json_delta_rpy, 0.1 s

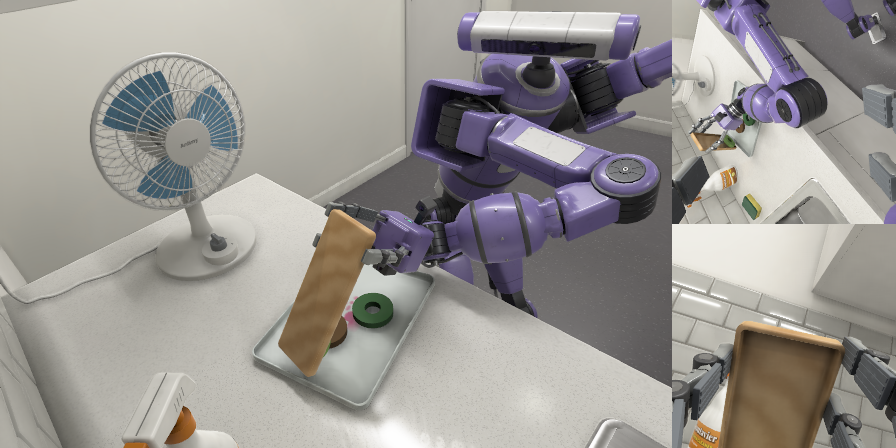R 420 -576 222, 37 -76 53, -92 -39 9, 85. L 512 52 427, -37 -55 -75, 14 76 -63, 128. Camera 910 -714 618, -79 19 -58, 30 95 -10

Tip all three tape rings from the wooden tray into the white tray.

{"right": {"position": {"x": 8.0, "y": 7.3, "z": 0.2}, "grip": 0.57}}
